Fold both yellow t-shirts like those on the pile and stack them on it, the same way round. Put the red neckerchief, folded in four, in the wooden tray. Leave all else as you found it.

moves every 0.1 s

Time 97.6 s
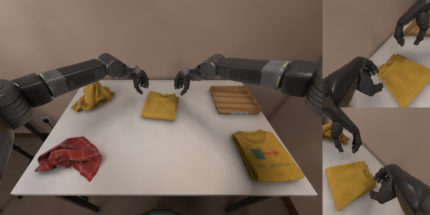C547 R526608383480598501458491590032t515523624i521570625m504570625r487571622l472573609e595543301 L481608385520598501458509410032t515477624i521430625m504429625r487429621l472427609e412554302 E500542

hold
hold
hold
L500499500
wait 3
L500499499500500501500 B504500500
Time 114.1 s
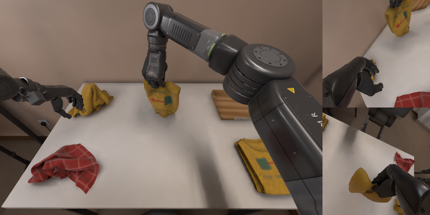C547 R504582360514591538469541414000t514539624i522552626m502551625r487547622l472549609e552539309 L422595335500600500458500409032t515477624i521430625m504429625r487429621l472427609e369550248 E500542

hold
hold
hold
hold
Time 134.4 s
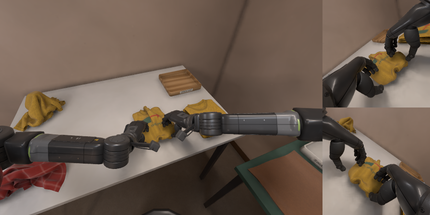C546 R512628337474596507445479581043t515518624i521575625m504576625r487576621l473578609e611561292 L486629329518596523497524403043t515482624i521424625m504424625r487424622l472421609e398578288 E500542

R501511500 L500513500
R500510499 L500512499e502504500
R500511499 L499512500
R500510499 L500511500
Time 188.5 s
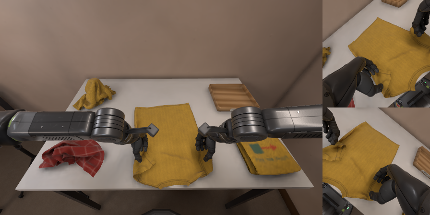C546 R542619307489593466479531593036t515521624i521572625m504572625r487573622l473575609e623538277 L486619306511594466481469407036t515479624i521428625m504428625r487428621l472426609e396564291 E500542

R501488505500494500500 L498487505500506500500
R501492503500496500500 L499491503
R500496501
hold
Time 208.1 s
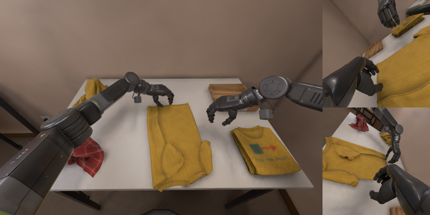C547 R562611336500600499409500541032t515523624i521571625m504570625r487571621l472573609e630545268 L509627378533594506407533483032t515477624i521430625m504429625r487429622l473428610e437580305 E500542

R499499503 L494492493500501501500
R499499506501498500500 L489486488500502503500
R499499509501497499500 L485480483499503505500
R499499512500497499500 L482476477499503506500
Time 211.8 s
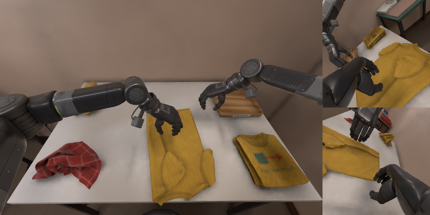C546 R559613358500600500403500525032t515523624i521571625m504570625r487571621l472573609e616549287 L510613325500600500400500503032t515477624i521430625m504429625r487429622l473428610e413564302 E500542

hold
R498500501t500498500i500501500m500502500r500502500l500502500 L501500498t500502500i500498500m500498500r500497500l500497500
R496501504500498500500 L505500493
R493502507500497500500 L510500487500501500500t500502500i500498500
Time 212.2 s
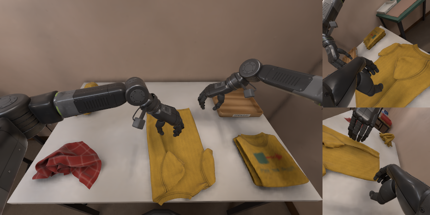C547 R559614359500600500403500523035t515522624i521571625m504572625r487572621l472574609e615549288 L511614323500600500400500503036t515478625i521428625m504428625r487427622l473425610e413564302 E500542

R490504510500496500500 L515501483500502500500
R488506512500495500500 L520503480500503500500
R486508514500493500500 L525505478
R485509515501492500500 L527507477500502500500
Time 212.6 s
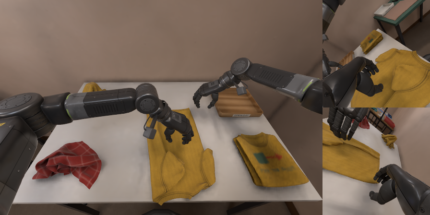C546 R554617365500600499401500515036t515521624i521571625m504572625r487573621l472574609e608553294 L520615316500600500400500506037t515479624i521427625m504427625r487426622l473425610e419565304 E500542

R485510515501493500500 L527508477500503499500
R485510514501493500500 L527509478501503499500
R485511512500493500500 L528509480501503500500e526504506
R485511511500493499500 L528510482500502500500e528504506
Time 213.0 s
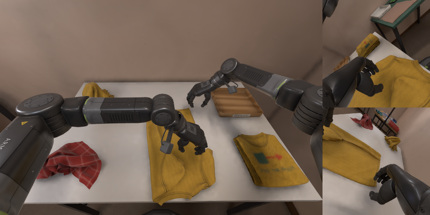C546 R548622371500600500400500505036t515521624i521571625m504572625r487573621l472574609e597558301 L532620307500600500401500510037t515479624i521427625m504427625r487426622l473425610e429568306 E500542

R485512510500494499500 L528511483500502500500e528506504
R485513508501495500500 L528514485500502499500e528509502
R485513508501495500500 L528515486500502499500e529510501
R486514506500496500500 L527516488500502500500
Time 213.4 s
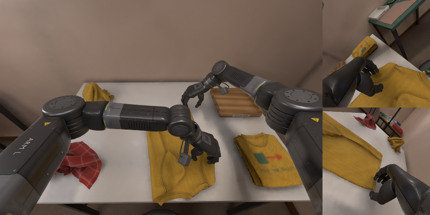C546 R542628375500600500400500498036t515521624i521571625m504572625r487573621l472574609e585562305 L543626302500600500401500513037t515479624i521427625m504427625r487426622l473425610e441571308 E500542

R486513505500496500500 L524516489
R489511503 L519513492501501499500
R492508502501498499500 L514510494501501499500
R495504501 L509505496
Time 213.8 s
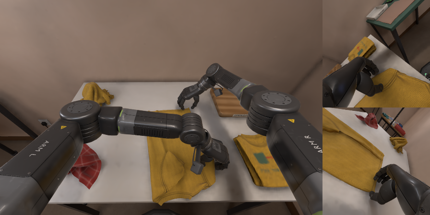C547 R539632376500600500400500494036t515521624i521571625m504572625r487573621l472574609e575567307 L551631299500600500401500515037t515479624i521427625m504427625r487426622l473425610e449574307 E500542

L504502498
hold
R500498498500500500500
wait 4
R499498498 L498499500
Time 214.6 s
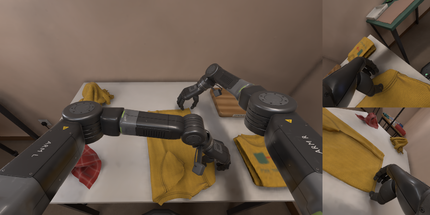C547 R539633376500600500400500494036t515521624i521571625m504572625r487573621l472574609e573567308 L552631299500600500401500515037t515479624i521427625m504427625r487426622l473425610e451575307 E500542

hold
hold
hold
R498502497 L500502499
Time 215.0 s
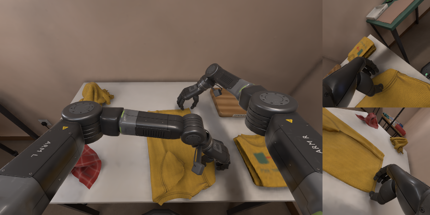C547 R538632376500600500400500494036t515521624i521571625m504572625r487573621l472574609e574567308 L551631299500600500401500515037t515479624i521427625m504427625r487426622l473425610e450575307 E500542

R497506497500501500500 L500506499
R497508496 L499509499
R497508497500502500500 L499509499
R497507496 L499509500
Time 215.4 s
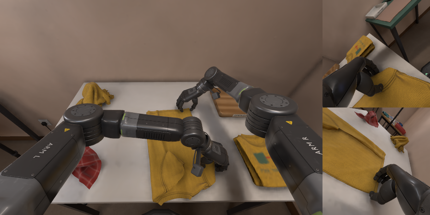C547 R538636375500600500400500496036t515521624i521571625m504572625r487573621l472574609e574568307 L552635299500600500401500515037t515479624i521427625m504427625r487426622l473425610e451577306 E500542

R497507496500502500500 L499508500
R498504497 L499505500
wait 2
Ri500501501
Lt500501500
R499500498t500505501i500496501m500496501r500495500l500495500 L499499499t500494500i500504500m500505500r500505500l500503500
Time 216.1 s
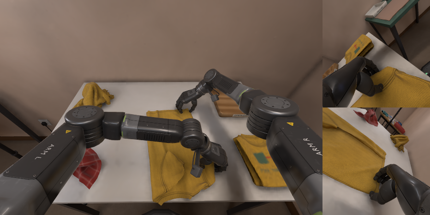C546 R537638375500600500400500497035t515521624i521571625m504571625r487573621l472574609e576569307 L551637300500600500401500515036t515479624i521427625m504427625r487426622l473425610e451579306 E500542

R498500498i500495500 L498499499
R497500498i500494499m500496500r500495500l500495500 L497499499i500504500m500505500r500505500l500503500
R497501499t500506500i500493500m500495500r500495500l500495500 L496499500t500495500i500504500m500505500r500505500l500504500
Rt500506499m500495500r500495500l500495500 L497499500t500495500i500504500m500505500r500505500l500504500
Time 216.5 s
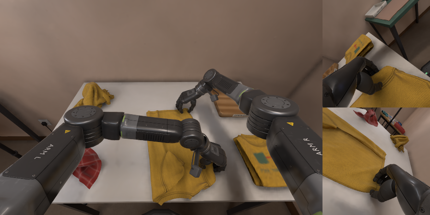C547 R536638375499600500400499497024t515527625i521565625m504566625r487567621l472568609e575569307 L551637300500600500401500515025t515473624i521432625m504433625r487432622l473428610e450578306 E500542

R498500498t500506499i500496500r500495500l500495500 L497499500i500504500m500505500r500505500l500505500
R498501498t500506499i500494499m500495500r500495500l500495500 L497499499t500496500i500504500m500505500r500505500l500505500
R498501498t500504500i500494500m500495500r500495500l500495500 L497499499t500495500i500504500m500505500r500505500l500506500
R497500498t500503500r500495500l500495500 L497499500t500495500i500505500m500505500r500505500l500506500
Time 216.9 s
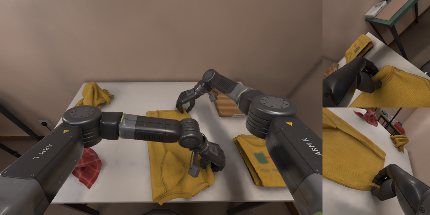C547 R535638375499600500400499497011t515534624i521558625m504560625r487560622l472562609e575569307 L550637300500600500401500515015t515468625i521437625m504440625r487439622l472435610e449578306 E500542

R498500498t500503500i500495500m500496500r500495500l500495500 L497499500t500495500i500505500m500505500r500505500l500506500
R498501498t500504500i500494499m500496500r500495500l500495500 L497499500t500495500i500505500m500505500r500505500l500506500
R497501498t500504500i500494499m500496500r500495500l500495500 L497499499t500495500i500505500m500505500r500506500l500506499
Rt500505500i500494499m500496500r500495500l500495500 L497500499t500494500i500505500m500506500r500506500l500506499
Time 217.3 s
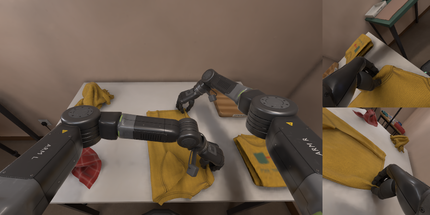C546 R534638375500600500400500497003t515536625i521553625m504555625r487554622l472556609e575569307 L549637300500600500401500515005t515463625i521442626m504445626r487445622l472443610e448578306 E500542

Rt500505500m500496501r500495500l500495500 Lt500493500i500506500m500506500r500506500l500506500
Rt500507499i500495499m500496500r500495500l500495500 Lt500491499i500507499m500507499r500506500l500505500
Rt500503499m500495500r500496500 Lt500496499i500508499m500507499l500505500
R500501499m500494500 L499500500i500508498m500504498
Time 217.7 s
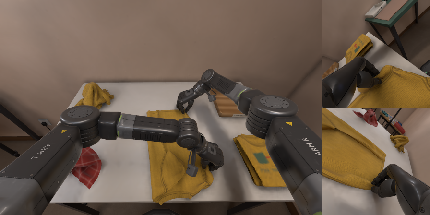C546 R534637375500600500400500497000t515536626i521551626m504551626r487548622l472550609e575569307 L549637300500600501401500515001t514463626i522446627m503448628r487452622l472449609e448578306 E500542

Rt502520493i499491496m501496498 Lt501485496m501506497
Rt504536484i498484492m501493495 Lt503468488i498514494m501510495
Rt506546474i497478488m501491493 Lt506454477i497521489m502514492
Rt506544475 Lt506452473i496524487m502516491
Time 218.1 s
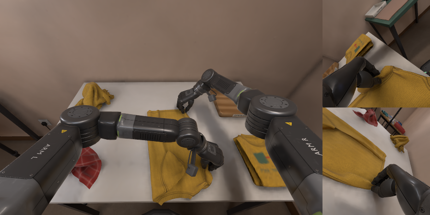C546 R534638375500600500400500497000t515538625i522552626m503550625r487547622l472549609e575569307 L549637300500600500401500515000t515461626i522447626m502448627r487453622l472451609e448578306 E500542

Li497525487
Rt506543475i497476488 Lm504515492
Rt506544475
R499500498i497475488m503489495
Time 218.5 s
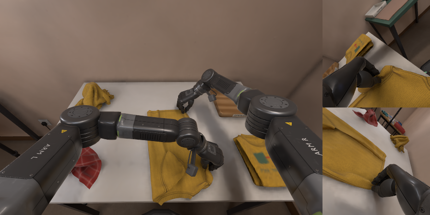C546 R534637375500600500400500497000t515539625i521552626m502550625r487547622l472549609e575569307 L549637300500600501401500515000t515460626i522446626m503448627r487453622l472451609e448578306 E500542

R499498498500500500500 L499497499
R499495498i497474487 L499493499
R498491498500501501500t506544475m504488494e506493500 L497487498500499500500
R497487498500502502500e508491500 L496483498500498500500
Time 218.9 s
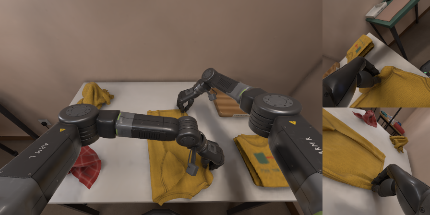C547 R534636374499600500400499498000t515540625i522552626m501550626r487547622l472549609e576568307 L548635300500600500401500514000t515460626i521446626m503448627r487453622l472451609e447577306 E500542

R495485497500502503500 L493481498500498500500
R493485497500502504500t506544475 L491482498500498500500
R492488497500502504500 L488485498500496500500
R491490498500502503500 L485487498500495500500
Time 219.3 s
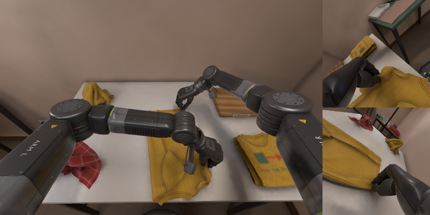C547 R531631374494600500400494501000t515541625i522553626m501550626r487547622l472549609e580565306 L544628299500600500400500509000t515460626i521446626m503448627r487453622l472451609e443574307 E500542

R489492498500502503500 L481490498500495500500e481492500
R488494498501503504500 L479492497500494500500e479493499
R487497497501503504500 L478496497500494500500e478496498
R488500497500503504500 L479500497499493500500
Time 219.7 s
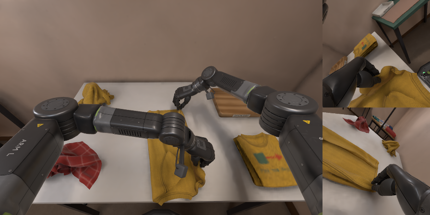C546 R527629374489599501401489504000t515541625i522553626m501550626r487547622l472549609e583565306 L537625299500600500400500502000t515460626i521446626m503448627r487453622l472451609e436572307 E500542

R487503498500502504500 L479504498500493500500m502516491
R488505498500502503500 L479507498500493500500
R488507497501502503500i496473486 L480509497500494499500
R490506497501501504500 L482510497500494497500
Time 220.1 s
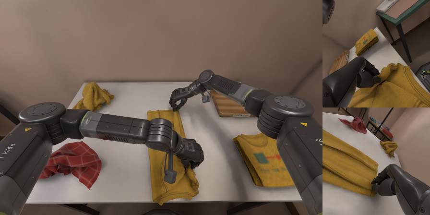C547 R522632373484599501402484507000t515541625i522553626m501551626r487547622l472549609e582568305 L528629298502600500400502492000t515460626i521446626m504448627r487453622l472451609e427574304 E500542

R492507498500501504500 L485511497501495495500
R493506499500500503500i496472486 L487511498501496495500
R495505499501500502500 L490509499501497496500
R497503498501500502500 L493506499500498498500
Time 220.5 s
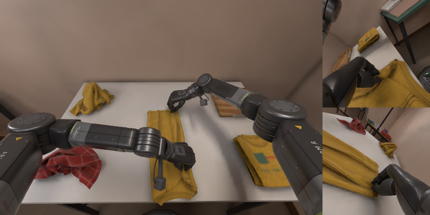C546 R519634373480598502402480508000t515541625i522553627m501551626r487547622l472549609e581571305 L524633298508600502401508486000t515460626i521446626m504448627r487453622l472451609e419579300 E500542

L497503498500499499500
R499500499
L500500499
hold
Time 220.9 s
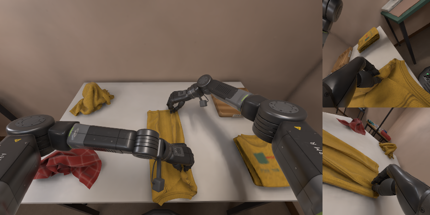C546 R519635373479598502403479507000t515541625i522553627m501551626r487547622l472549609e581572305 L523633298508600501401508486000t515460626i521446626m504448627r487453622l472451609e418580299 E500542

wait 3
R501499500
L501500500
hold
hold
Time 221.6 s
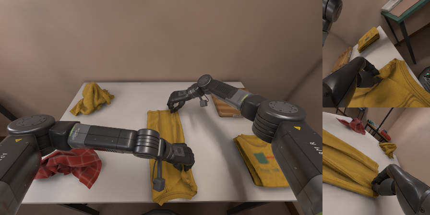C546 R519635373479598502403479508000t515541625i522553627m501551626r487547622l472549609e581572305 L524634298508600501401508486000t515460626i521446626m504448627r487453622l472451609e418580299 E500542

L499499499
hold
Rt506538479i497476489m504489494r500502500l500502500 L500499499t505459478i498522489m501513492r500498500l500498501
R499498499t503517492i499495498m503500497r500508500l498508501 L501498499500500501500t502481491i499506496m500500497r499489501l498490501
R499498499500500501500t501492498i499510499m500516500r500518501l499518501 L502497499t500509498i500487500m499489498r500479500l499478501
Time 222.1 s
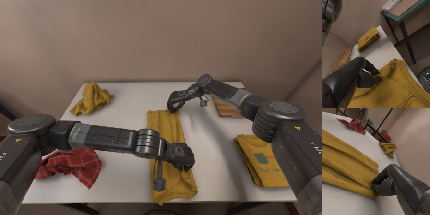C546 R519635373479598502403479508000t515542624i522555627m505553626r487552622l471554610e581572305 L524633298507600501401508486000t515459625i521444626m506445627r487447622l471446610e418580299 E500542

R499497499t500482500i499515500m499521501r499520500l500519500 L502496499500501502500t499519499i500484499m498486499r499478500l501478500
R499498498500500502500t500477500i499519499m499517499r500515500 L502496499500502502500t500523499i500483499m498485498r501485499l502485499
Rt499484501i500511499m501507499r500508499l501508499 L502496499500502502500t500516500i500490499m499488499l502493499
R499498499500500501500t500495500i500503499l501504500 L502497499500501502500t500505500i500497500m499494500
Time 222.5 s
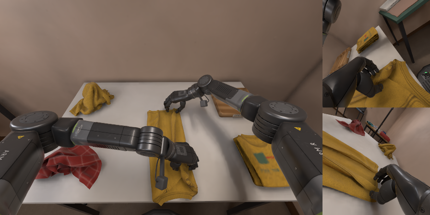C546 R519635373477597502403477507035t515522624i521572625m504571625r487570622l472571609e581573305 L525632298505600501401505488037t515480624i521427625m504428625r487428622l472426610e420578301 E500542

R499497499500500501500l501502500 L501496499500501502500m500498501r500499500
Rm500499500 L501496500500501502500
R499498499500500501500t500501500 L502496500500501502500t500499500i500501500m500501500
R499498499500500501500 L502497499499501502500
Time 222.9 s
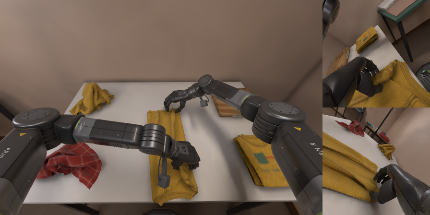C546 R518634373476597502403476508033t515523624i521571625m504570625r487571621l473573609e581573305 L525631298502600501401502489036t515479624i521428625m504428625r487428622l473425609e422577302 E500542

R499498499500500502500 L502496499499501502500
L501497499500501502500
hold
hold
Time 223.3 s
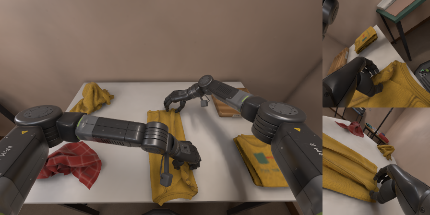C546 R518634373474597502404474508033t515523624i521571625m504570625r487571621l473573609e581573305 L526630298500600500400500490036t515479624i521428625m504428625r487428622l473425609e424575303 E500542

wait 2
R502496498501501501500
R505494497501502503500
R508493497501503505500
R506494497500503506500
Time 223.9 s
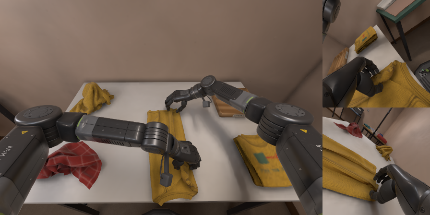C546 R520632372471596503405471510033t515523624i521571625m504570625r487571621l473573609e585573303 L526630298500600500400500490036t515479624i521428625m504428625r487428622l473425609e424575303 E500542

R500498497500503505500
R493503498
R486504498
R484502498501500501500
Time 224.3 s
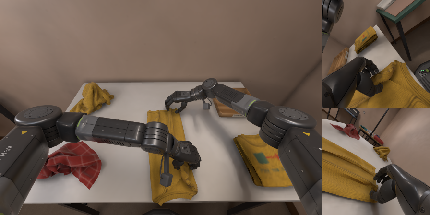C546 R518633372467594504407466512033t515523624i521571625m504570625r487571621l473573609e586576302 L526630298500600500400500490036t515479624i521428625m504428625r487428622l473425609e424575303 E500542

R482500498
R482499498500500500500
R481498498
R481499498
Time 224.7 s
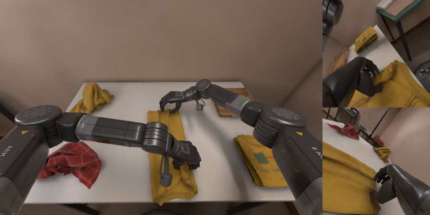C546 R511633372466594504407466512033t515523624i521571625m504570625r487571621l473573609e582576303 L526630298500600500400500490036t515479624i521428625m504428625r487428622l473425609e424575303 E500542

R481499497
R481499497
R483498498
R487498498
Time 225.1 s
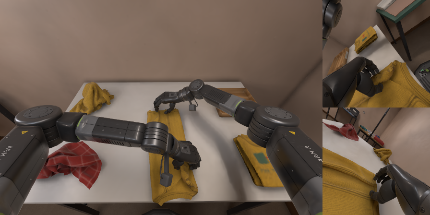C546 R503633371466594504407466512033t515523624i521571625m504570625r487571621l473573609e579577304 L526630298500600500400500490036t515479624i521428625m504428625r487428622l473425609e424575303 E500542

R492494499
R495489499
R497484499
R498483499
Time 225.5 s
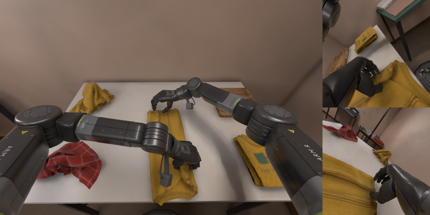C546 R501630371466594504407466512033t515523624i521571625m504570625r487571621l473573609e578575305 L526630298500600500400500490036t515479624i521428625m504428625r487428622l473425609e424575303 E500542

R499485499
R500489499
R500493499
hold
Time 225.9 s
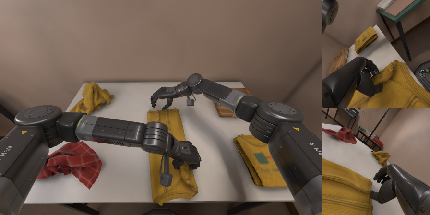C546 R501626371466594504407466512033t515523624i521571625m504570625r487571621l473573609e580573305 L526630298500600500400500490036t515479624i521428625m504428625r487428622l473425609e424575303 E500542

hold
hold
R504498497500501499500 L499497499
R509496495500502498500e512491499 L499496499
R516492494500503497500 L499494499
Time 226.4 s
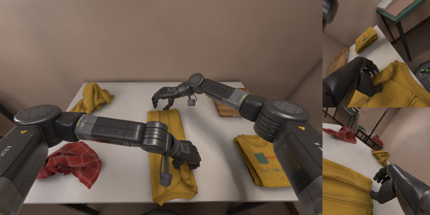C546 R503625370468595505406468514033t515523624i521571625m504570625r487571621l473573609e582572305 L526630298500600500400500490036t515479624i521428625m504428625r487428622l473425609e424575303 E500542

R521490493499504496500 L498494499
R526489491498505494500 L497492499
R529488490498505493500 L496491499
R531487489498505493500 L496490499e497491502
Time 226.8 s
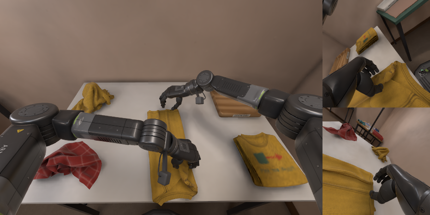C546 R512621367475597505405475520033t515523624i521571625m504570625r487571621l473573609e592565302 L525627298500600500400500490036t515479624i521428625m504428625r487428622l473425609e423573303 E500542

R531487489498505493500e525476490 L497490499
R531487489498506493500 L497490499
R530486490499506493500 L497490499
R528489490498505493500 L496492499
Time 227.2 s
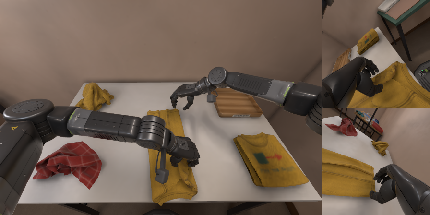C546 R527616363486599504405485529033t515523624i521571625m504570625r487571621l473573609e603555298 L523623298500600500400500490036t515479624i521428625m504428625r487428622l473425609e421570304 E500542

R523489492499504494500 L497492499
R517492493499503496500 L497494500
R512494495499502497500 L498495500
R507497497
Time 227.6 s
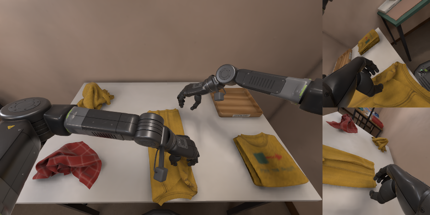C546 R534614361492600503406491533033t515523624i521571625m504570625r487571621l473573609e608551294 L522621298500600500400500490036t515479624i521428625m504428625r487428622l473425609e420569304 E500542

hold
hold
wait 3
R498498499
hold
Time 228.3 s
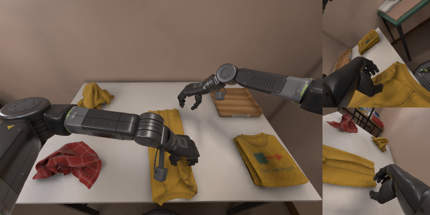C546 R534614361492600503406491533033t515523624i521571625m504570625r487571621l473573609e608551294 L522621298500600500400500490036t515479624i521428625m504428625r487428622l473425609e420569304 E500542

hold
hold
L503499499500500502500
L506499499500500504500
L511500499499501507500
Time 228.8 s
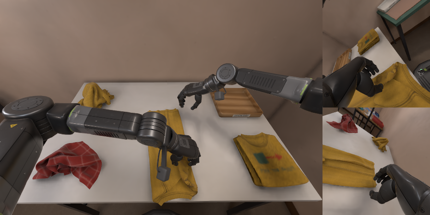C546 R534613361492600503406491533033t515523624i521571625m504570625r487571621l473573609e608550294 L523621298498600500401498490036t515479624i521428625m504428625r487428622l473425609e423568305 E500542

L514500499499501509500
L516501500499501511500
L515502501499501513500
L512504500499501514500
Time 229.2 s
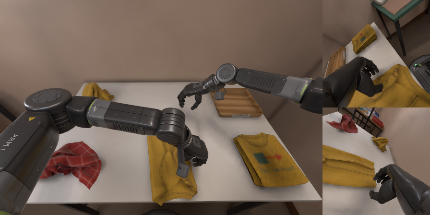C546 R534614361492600503406491533033t515523624i521571625m504570625r487571621l473573609e608550294 L528622298485599499402485491036t515479624i521428625m504428625r487428622l473425609e436564309 E500542

L509505499499500513500
L504509499500500509500
L500513499
L498517499
